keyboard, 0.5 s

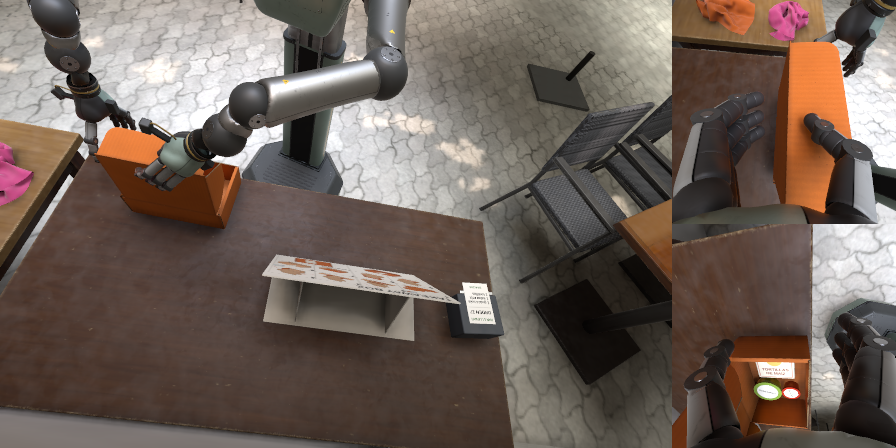R -502 746 610, -2 99 -12, 14 12 98, 119, tips 0 -70 145, 23 67 147, 0 67 147, -23 68 146. L -300 609 441, -73 66 14, 15 -5 99, 46, tips 0 33 145, 23 -31 147, 0 -31 146, -23 -30 147. Base. Camera 883, 14 87 47, 99 -16 0

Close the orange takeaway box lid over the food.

R> d1 x1 L> d10 f27 w54 k17 j3 x27 thumb 0 -12 -2 index 0 8 -1 middle 0 7 -1 ring 0 7 -1
